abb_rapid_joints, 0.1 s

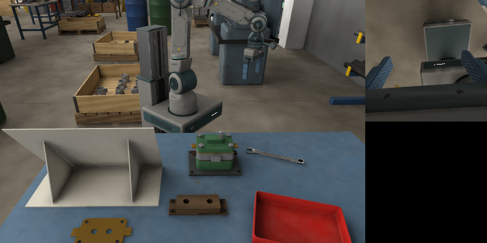R joints 9 -9 37 120 6 67 26, 338 178 217, 0 0 -100, 0 -100 0, 110. Torso joints 433. Base. Camera 859 -902 635, -57 64 -51, 75 66 -1
MoveAbsJ [8.6,-8.7,37.2,120.1,5.7,67.0,26.1], vmax, fine, tool0;
g_MoveTo 110.0;
Set_torso [432.7];
Set_base [0.0,0.0,0.0];

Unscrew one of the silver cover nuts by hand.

MoveAbsJ [8.5,-9.0,37.2,120.2,5.9,67.0,26.0], vmax, fine, tool0;
Set_base [21.5,0.0,0.0];
